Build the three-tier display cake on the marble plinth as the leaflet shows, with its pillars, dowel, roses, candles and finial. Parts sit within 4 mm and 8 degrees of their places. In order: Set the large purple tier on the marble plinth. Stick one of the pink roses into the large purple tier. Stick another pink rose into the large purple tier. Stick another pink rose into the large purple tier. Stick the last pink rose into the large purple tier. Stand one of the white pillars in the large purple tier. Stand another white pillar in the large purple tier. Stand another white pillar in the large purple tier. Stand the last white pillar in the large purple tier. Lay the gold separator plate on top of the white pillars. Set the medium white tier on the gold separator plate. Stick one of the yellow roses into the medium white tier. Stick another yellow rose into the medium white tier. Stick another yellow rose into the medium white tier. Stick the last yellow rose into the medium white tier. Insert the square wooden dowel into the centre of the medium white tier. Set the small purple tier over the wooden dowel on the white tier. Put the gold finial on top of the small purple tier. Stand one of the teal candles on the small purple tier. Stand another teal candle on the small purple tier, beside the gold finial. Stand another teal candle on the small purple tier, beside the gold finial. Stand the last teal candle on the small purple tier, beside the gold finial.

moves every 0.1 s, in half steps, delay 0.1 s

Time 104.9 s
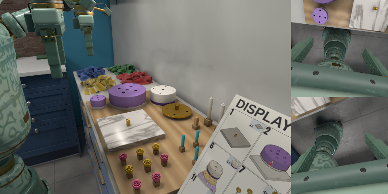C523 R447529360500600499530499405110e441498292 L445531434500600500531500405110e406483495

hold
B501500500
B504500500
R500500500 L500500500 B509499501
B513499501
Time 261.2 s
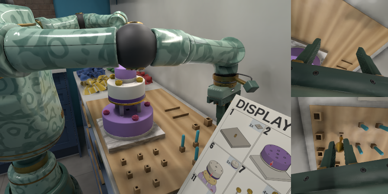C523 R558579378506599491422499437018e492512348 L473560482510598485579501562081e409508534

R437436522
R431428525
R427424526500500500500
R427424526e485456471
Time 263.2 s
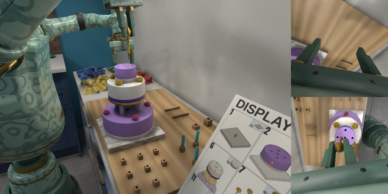C523 R484516405513599490422503438018e477470339 L473560482510598485579501562081e409508534

R491506503
hold
hold
R498500500
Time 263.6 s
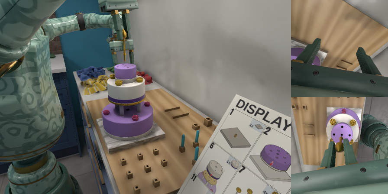C523 R482517406512599490422503438018e477470340 L473560482510598485579501562081e409508534

hold
R500506498
R501514496
R501516496
R500514498
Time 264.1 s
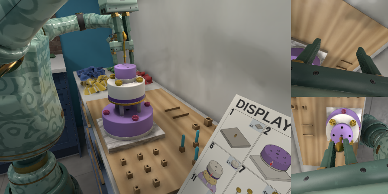C523 R482519406512599490422503437018e478471340 L473560482510598485579501562081e409508535

R500514500
R498518500
R498526500
R500530498
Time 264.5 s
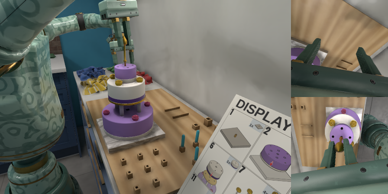C523 R482523406512599490422503438018e479473340 L473560482510598485579501562081e409508535

R500518498
R498506500
R498502500
hold
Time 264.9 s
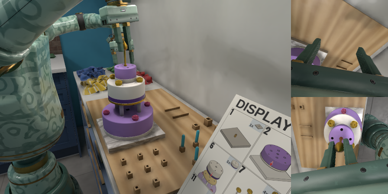C523 R482526406512599490422503438018e481475340 L473560482510598485579501562081e409508535

R500502500500500500516
hold
hold
hold
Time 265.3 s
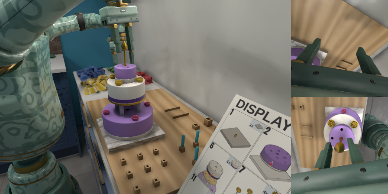C523 R482527406512599490422503438034e481476340 L473560482510598485579501562081e409508535

R498496498
R498488498
R500476500
R500460500
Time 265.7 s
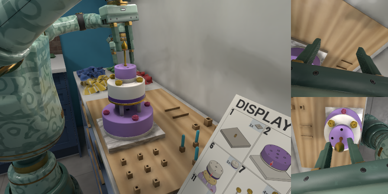C523 R482525406512599490422503438034e480475339 L473560482510598485579501562081e409508535

R503450496
R523468482
R549494466500502502500
R565528454502506502500
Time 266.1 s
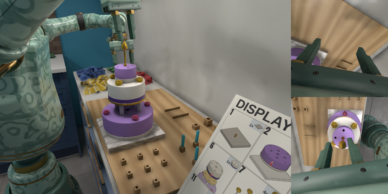C523 R485518403512599490422503438034e477471338 L473560482511598484579501562081e409508534

R567552453504508503500
R562566456504508503500
R558572459504508503500
R553576463504510503500
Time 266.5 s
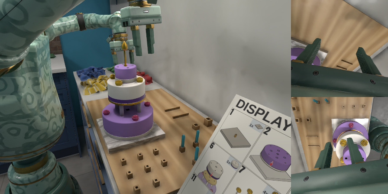C523 R499529394509599492418502442034e480479329 L473560482510598485579501562081e409508535

R551578464504512503500
R551578466506512503500
R549580466505512505500
R546582467505510505500
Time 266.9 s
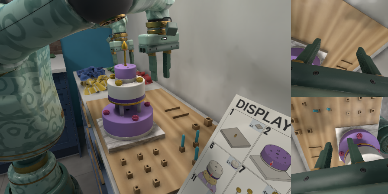C523 R510547386505600495414501449034e483490322 L473560482510598485579501562081e409508535

R544582469506510503500
R542586471504510503500
R539588472504510503500
R537584474504508501500
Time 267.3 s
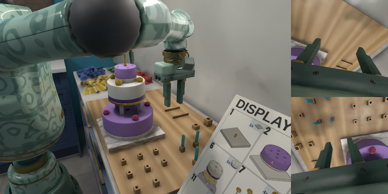C523 R520565379501600497410499456034e485501319 L473560482510598485579501562081e409508535

R532576477504506501500
R523562484
R516550491
R509532495
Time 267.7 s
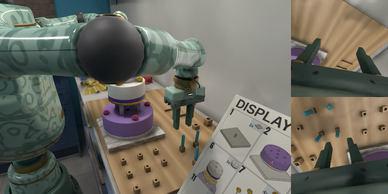C523 R526581375499600499409499459034e486510318 L473560482510598485579501562081e409508535

R505518497
R502508498
R500502500500502500500
hold
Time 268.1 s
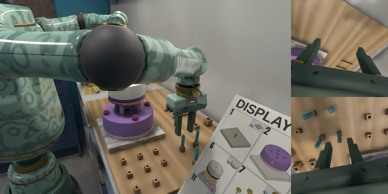C523 R527585374500600499409499459034e486513318 L473560482510598485579501562081e409508535

hold
R498510500
R498522500
R500530500
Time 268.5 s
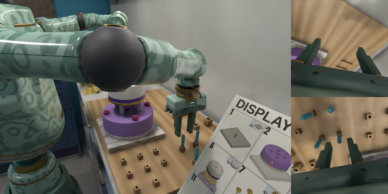C523 R527587374500600499408499460034e486514319 L473560482510598485579501562081e409508535

R500528500
R500520500
R498512500
hold
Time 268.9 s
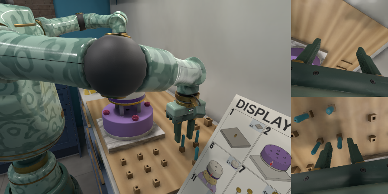C523 R527592375499600499408499460034e487516319 L473560482510598485579501562081e409508534

hold
R500498500500498500466
hold
hold
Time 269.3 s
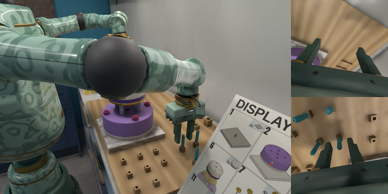C523 R527592375499600499409499459020e487516319 L473560482510598485579501562081e409508535

hold
hold
R498490500
R498478500
R498462500
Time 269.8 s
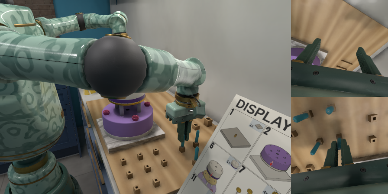C523 R527592375499600499409499459008e487516319 L473560482510598485579501562081e409508535

R498448502
R493434515
R488426532
R480416543498500500500
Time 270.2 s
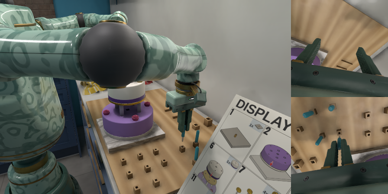C523 R527581376500600499409499459008e486511319 L473560482510598485579501562081e409508535

R473410548
R469408549
R463408552
R459412552
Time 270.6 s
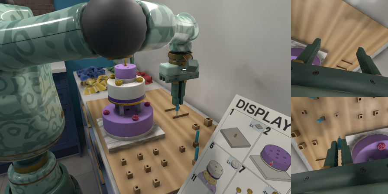C523 R522562386500600498409500459008e487501324 L473560482510598485579501562081e409508534

R455416551
R451418550498500500500
R446420552
R440424551
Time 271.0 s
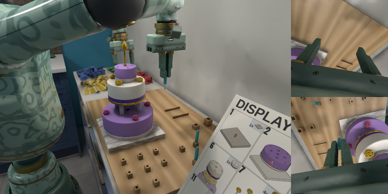C523 R512544397501600498409500460008e486491331 L473560482510598485579501562081e409508534

R437426550
R431432547
R425438546
R420452539498500502500
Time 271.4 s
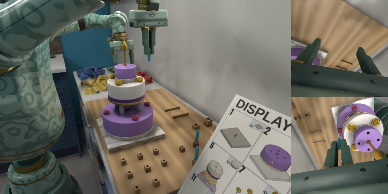C523 R499528408501600497409500460008e484481339 L473560482510598485579501562081e409508534

R418468528
R429494512
R448514497e509516495
R469522489
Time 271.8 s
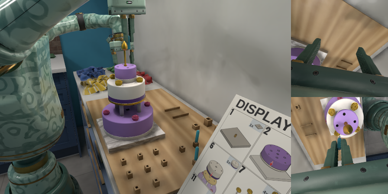C523 R483521414501600496409500460008e481476345 L473560482510598484579501562081e409508534

R486516489
R495508495
hold
hold
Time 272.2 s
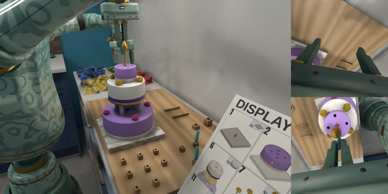C523 R478524412501600496408499460008e483479343 L473560482510598485579501562081e409508534

hold
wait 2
R500506500
R500512500
R500514498
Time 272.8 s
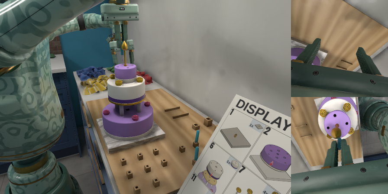C523 R479525412501600496409499460008e483479343 L473560482510598485579501562081e409508535

R500512498
R498514500
R498518500
R498526500
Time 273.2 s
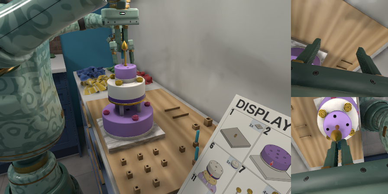C523 R479529412501600496409499460008e484481343 L473560482510598485579501562081e409508535

R500530498
R500520498
hold
hold
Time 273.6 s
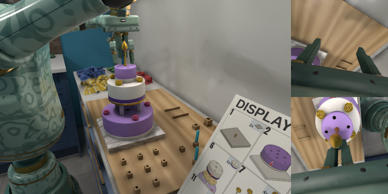C523 R479533412501600497409499460008e486484343 L473560482510598485579501562081e409508535

hold
R500502500500500500513
hold
hold
hold
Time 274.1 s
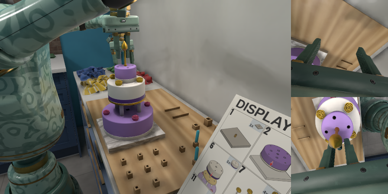C523 R479533412501600496409499460021e486484343 L473560482510598485579501562081e409508535

R498496500
R498490500
R498482500
R500472500
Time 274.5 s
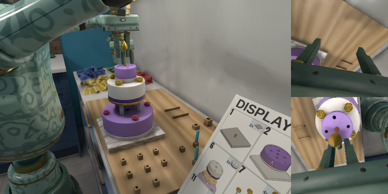C523 R479532412501600497409499460021e485484343 L473560482510598485579501562081e409508535

R504464503
R522470526500498500500
R544488548500494500503
R571512549500488500500
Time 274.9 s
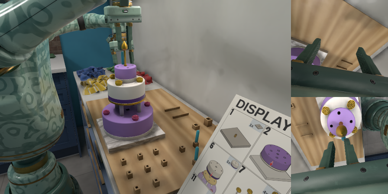C523 R482526416500600497409499459023e484480345 L473560482510598485579501562081e409508534

R588532533502482498500
R589548511502478498500
R586558495502474498504
R582564482502472498500
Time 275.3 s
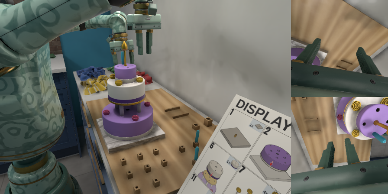C523 R500534422500600497416499446029e485483353 L473560482510598485579501562081e409508534

R580568473500472498500
R575572466500472500500
R568570461502470500504
R565570454502470500500
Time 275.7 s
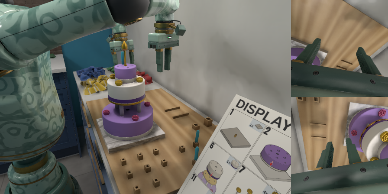C523 R518551415500600498431498428032e489494350 L473560482510598485579501562081e409508535

R561570450500470498500
R558570445500472498500
R555570441500472500500
R548568435502474500500
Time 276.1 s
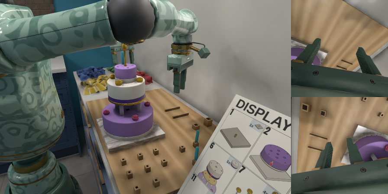C523 R531566403499600498448498414032e491502344 L473560482510598485579501562081e409508535

R543566430502478498500
R535562429500482498500
R528554432500484500500
R518542442500490500500
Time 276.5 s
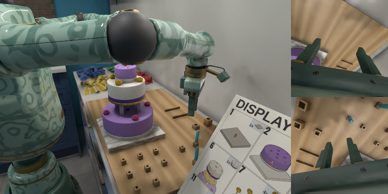C523 R538578390500600499460499408032e491508338 L473560482510598485579501562081e409508535

R510530451
R506518466498498498500
R501510480
R499504492500500500500
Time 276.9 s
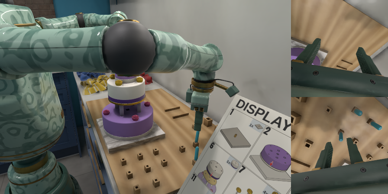C523 R540585381500600499464499407032e491512332 L473560482510598485579501562081e409508535

hold
hold
hold
R498512500
R498524500
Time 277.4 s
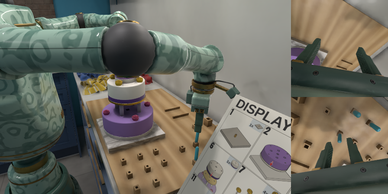C523 R540585380500600499464499407032e490512331 L473560482510598485579501562081e409508535

R500530500
R500530500
R500520500
R498512500
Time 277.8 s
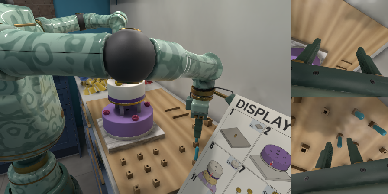C523 R540591380499600499464499407032e491516332 L473560482510598485579501562081e409508534

hold
hold
hold
R500498500500498500467
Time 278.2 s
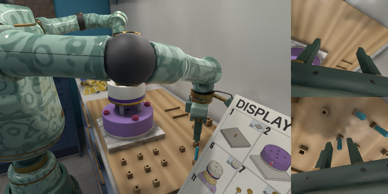C523 R540593380500600499464499407032e491517332 L473560482510598485579501562081e409508534

hold
hold
hold
R498494500
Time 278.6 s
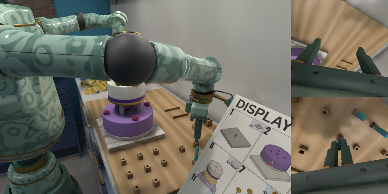C523 R540593380499600499464499407009e491517333 L473560482510598485579501562081e409508534

R498484500
R500470498
R500456500
R487444506500498500500
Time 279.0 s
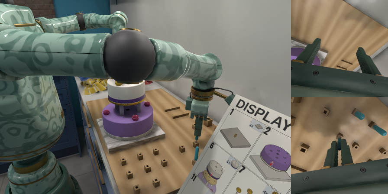C523 R540589380500600499464499407008e491515332 L473560482510598485579501562081e409508535

R468436519500494500500
R453428526500486500500
R442420533500478500500
R439418536500472500500
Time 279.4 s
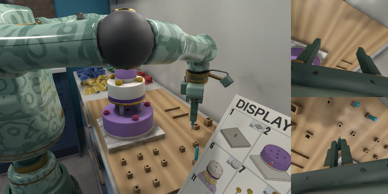C523 R535576384501600499469500405008e489507329 L473560482510598484579501562081e409508535

R437416538500468500500
R437418538500464500500
R439418538500464500500
R439418538500464502500
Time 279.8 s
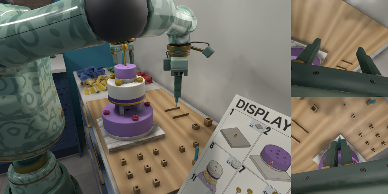C523 R522558392502600500492500400008e487496328 L473560482510598484579501562081e409508534

R437420538498462502500
R436420540500462500500
R434420541500464500500
R434424539500470500500
